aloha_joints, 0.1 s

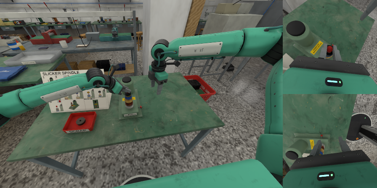R joints 119 37 -113 108 -70 79 141, 541 -158 255, 0 0 -100, -97 -23 0, 60. L joints 84 37 -84 110 -103 49 13, 605 -1 214, 33 -63 -70, -89 -46 0, 20. Torso joints 633. Base. Head -9 43. Camera 138 -14 609, 72 -11 -68, -15 -99 0
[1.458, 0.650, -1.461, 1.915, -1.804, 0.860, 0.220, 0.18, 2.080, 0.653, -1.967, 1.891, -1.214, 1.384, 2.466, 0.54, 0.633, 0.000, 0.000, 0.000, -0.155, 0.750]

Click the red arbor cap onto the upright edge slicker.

[1.462, 0.650, -1.459, 1.917, -1.804, 0.865, 0.223, 0.00, 2.082, 0.654, -1.967, 1.893, -1.213, 1.385, 2.468, 0.54, 0.633, 0.000, 0.000, 0.000, -0.155, 0.749]
